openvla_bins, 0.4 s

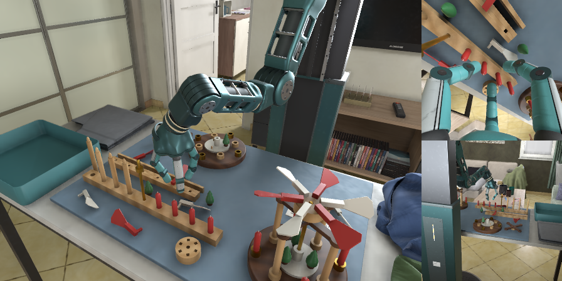R -81 98 690, 4 86 51, 96 12 -27, 42, tips 0 -29 152, 26 15 152, -25 15 153. Base. Camera 566, 1 -86 -52

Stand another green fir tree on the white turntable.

174 141 155 128 66 98 73 128 128 128 128 128 128 128 128 128 128 128 128
